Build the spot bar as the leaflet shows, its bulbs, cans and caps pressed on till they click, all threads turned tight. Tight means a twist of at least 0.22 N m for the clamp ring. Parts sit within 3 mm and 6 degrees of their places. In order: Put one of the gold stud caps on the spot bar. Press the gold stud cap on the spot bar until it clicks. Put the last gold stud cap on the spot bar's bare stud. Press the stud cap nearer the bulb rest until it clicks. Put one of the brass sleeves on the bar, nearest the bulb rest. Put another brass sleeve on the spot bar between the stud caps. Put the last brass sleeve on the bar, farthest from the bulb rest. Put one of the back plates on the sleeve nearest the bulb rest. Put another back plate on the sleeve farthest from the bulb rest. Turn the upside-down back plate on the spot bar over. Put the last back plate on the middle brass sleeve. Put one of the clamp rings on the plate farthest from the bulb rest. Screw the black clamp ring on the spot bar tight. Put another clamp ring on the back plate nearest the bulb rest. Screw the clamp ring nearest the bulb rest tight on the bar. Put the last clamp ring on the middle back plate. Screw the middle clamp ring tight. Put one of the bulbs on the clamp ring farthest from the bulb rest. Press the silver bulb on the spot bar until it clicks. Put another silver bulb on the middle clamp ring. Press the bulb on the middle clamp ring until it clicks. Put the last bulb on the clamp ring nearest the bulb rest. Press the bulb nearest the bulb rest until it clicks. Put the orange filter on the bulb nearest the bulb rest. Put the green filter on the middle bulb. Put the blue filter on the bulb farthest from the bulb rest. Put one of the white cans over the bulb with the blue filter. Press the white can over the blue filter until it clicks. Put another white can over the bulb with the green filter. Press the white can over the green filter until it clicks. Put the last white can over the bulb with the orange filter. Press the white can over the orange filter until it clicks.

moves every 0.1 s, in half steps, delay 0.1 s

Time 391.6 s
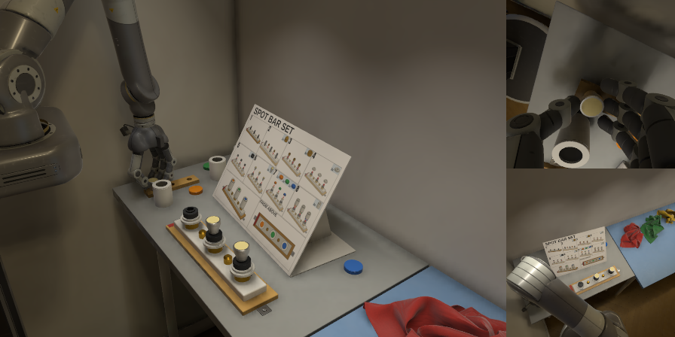C526 R419654542500600500559500581030t500474675i530521678m500527678r470522677e410490516

R500482500i500499500
R500460500m500493498r500499500
R502434499
R505418490
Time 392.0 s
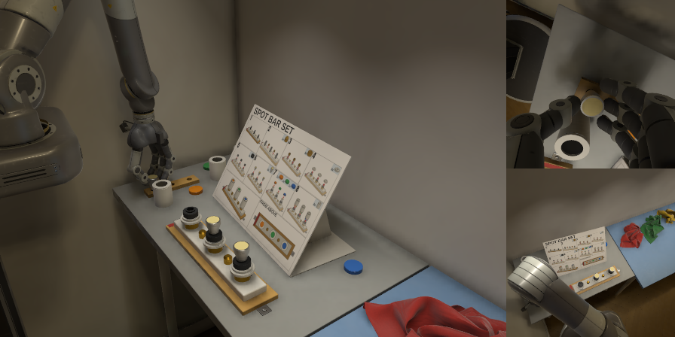C526 R419650542500600500559500581030t500475675i530521678m500528679r470521677e409487513

R514412477
R527422457
R540442436
R553466418
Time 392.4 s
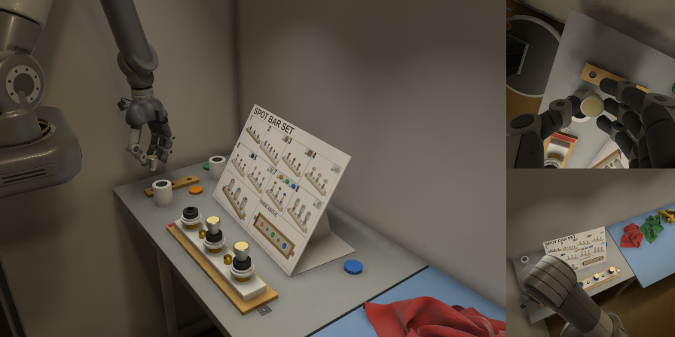C526 R422632537500600500559499581030t500474675i530520678m500528678r470521677e406473497

R562486405498502501500
R564498398
R564500398
R564500398
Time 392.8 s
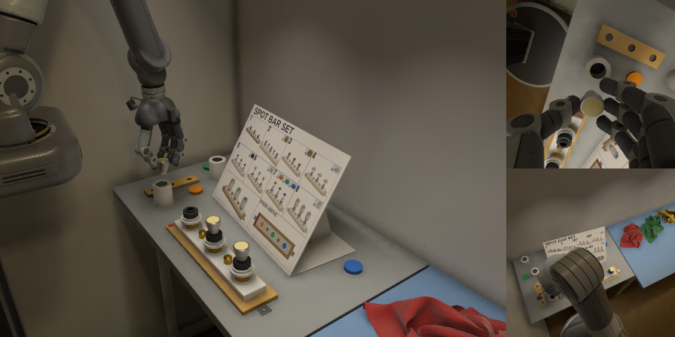C526 R435627517500600500560500580030t500474675i530520678m500528678r470521677e412468483

R564500398500502500500
R560504406
R553510416498502499500i500499500m500492498
R540514438
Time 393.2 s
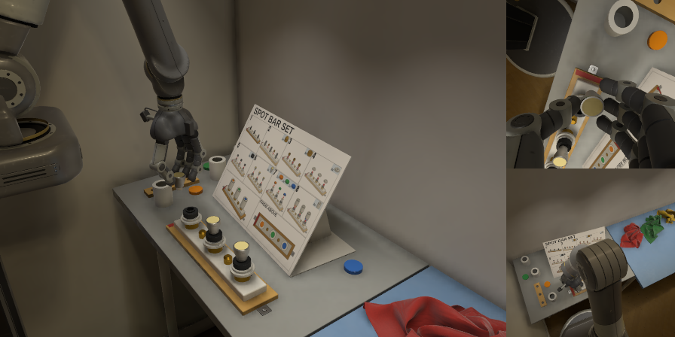C526 R449627495499600501560499580030t500474675i530520678m500528678r470521677e420467470

R526516461
R513514480
R504506493
hold
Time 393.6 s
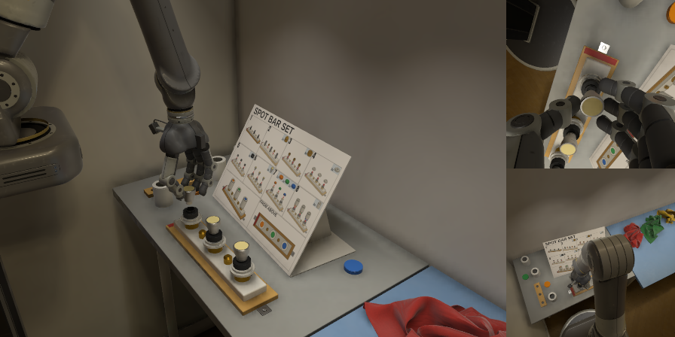C526 R455631485500600500561500579030t500474675i530520677m500527678r470521677e425469467

hold
R500502500501500498500
R498506499507500494500
R498510499507500494500
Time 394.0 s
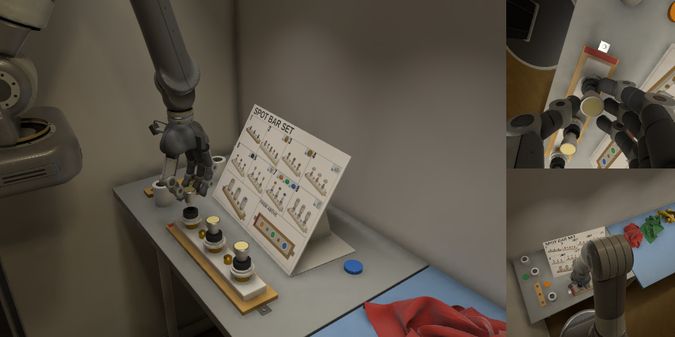C526 R455631484501600500561499580030t500474675i530520677m500527678r470521677e425469467

R499510498
R500510500
R500508500
R500506500
